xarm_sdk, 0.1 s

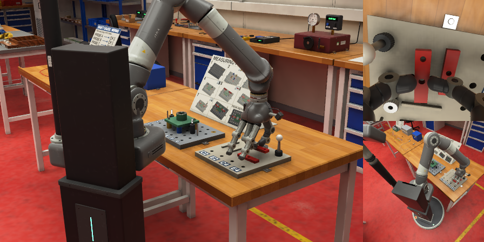R 385 -344 56, 1 0 -100, -91 41 -1, 14, tips 0 -22 159, 30 115 165, 0 16 161, -30 114 165. Base. Camera -1105 -778 674, 85 42 -32, 44 -90 -3
arm.set_servo_cartesian([385.1, -344.1, 55.5, -179.6, 0.0, -114.1])
arm.set_gripper_position(78)
arm.move_thumb(0.0, -21.7, 158.5)
arm.move_index(30.3, 115.2, 165.1)
arm.move_middle(0.0, 15.6, 160.6)
arm.move_ring(-30.3, 113.6, 165.2)
base.move(0.0, 0.0, 0.0)

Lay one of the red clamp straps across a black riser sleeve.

arm.set_servo_cartesian([399.5, -314.7, 80.4, -180.1, 0.0, -105.1])
arm.set_gripper_position(0)
arm.move_thumb(0.0, -13.7, 154.6)
arm.move_index(30.3, 116.2, 164.1)
arm.move_middle(0.0, 4.6, 154.6)
arm.move_ring(-30.3, 109.6, 168.2)
